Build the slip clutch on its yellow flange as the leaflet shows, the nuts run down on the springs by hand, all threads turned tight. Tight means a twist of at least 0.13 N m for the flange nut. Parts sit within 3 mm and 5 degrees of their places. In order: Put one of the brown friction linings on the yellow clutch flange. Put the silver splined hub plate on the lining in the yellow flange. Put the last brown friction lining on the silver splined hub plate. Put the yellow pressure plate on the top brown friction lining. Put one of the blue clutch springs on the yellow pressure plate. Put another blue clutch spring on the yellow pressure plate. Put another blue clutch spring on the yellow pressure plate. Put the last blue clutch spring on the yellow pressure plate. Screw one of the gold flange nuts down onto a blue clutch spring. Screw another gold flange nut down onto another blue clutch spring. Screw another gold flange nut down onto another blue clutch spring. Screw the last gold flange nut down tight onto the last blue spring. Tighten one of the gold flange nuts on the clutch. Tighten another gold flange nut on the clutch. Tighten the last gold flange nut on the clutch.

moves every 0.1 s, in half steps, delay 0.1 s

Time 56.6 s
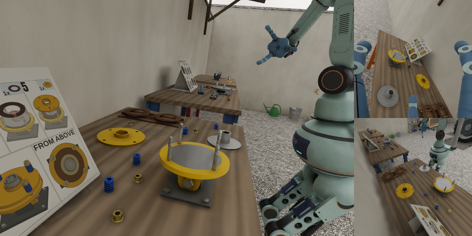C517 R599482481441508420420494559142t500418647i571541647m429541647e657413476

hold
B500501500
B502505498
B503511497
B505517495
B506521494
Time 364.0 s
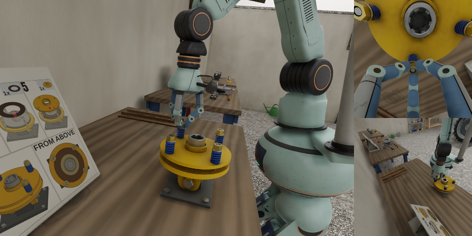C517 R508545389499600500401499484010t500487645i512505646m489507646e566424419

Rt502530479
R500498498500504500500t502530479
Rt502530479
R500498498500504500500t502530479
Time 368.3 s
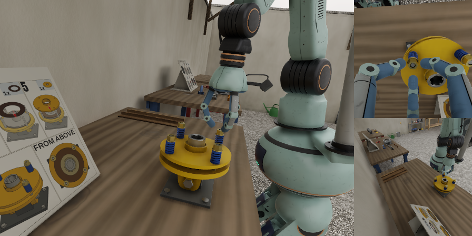C517 R534543382500600500426500433030t500477646i520512646m480512646e580417421

R500514500
hold
hold
hold
Rt500511500i490494500m510494500
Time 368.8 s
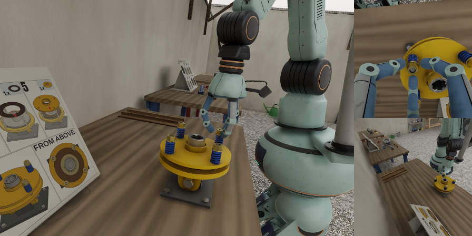C517 R534545382500600500426500433030t500477646i520512646m480512646e579418421

hold
Rt500508500i492496500m507495500
Rt500506496i491495494m509494494
Rt500518488i477487482m523487482
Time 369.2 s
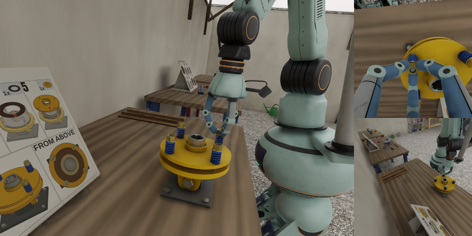C517 R534544382500600500426500433013t500485647i512507647m487507647e579417421

Rt500529479i466480467m534480467
R500498500500508500500t500529479i466480467m534480467
R500498500500520500500i466480468
R500498500500526500500
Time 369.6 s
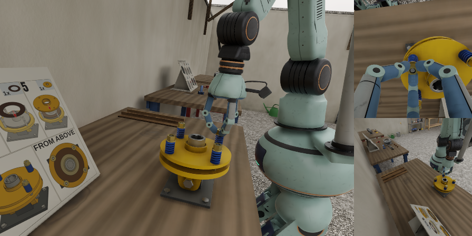C517 R534545382500600500421500439011t500486645i512506645m489507645e579418421

R500496498500528500500
R500496498502522500500m533479468
hold
R500498498500502500500
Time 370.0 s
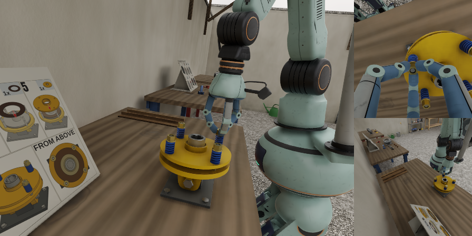C517 R534545382500600500413500451011t500486645i512506645m489507645e579418420

hold
hold
R500496498500532500500
R500496498500558500500
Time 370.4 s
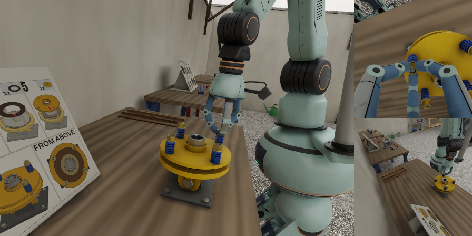C517 R534545382500600500408499460011t500486645i512506645m489508645e579418421

R500496498502542500500
Ri465482468m532478468
hold
hold
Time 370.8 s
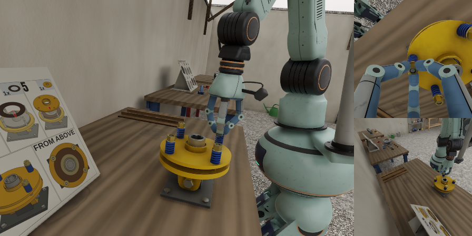C517 R534545382500600500403500477011t500487645i512506645m490508645e579418420

R500496498500520500500
R500496498500536500500
R500496498500526500500
Rt500528481i464483468m531476468
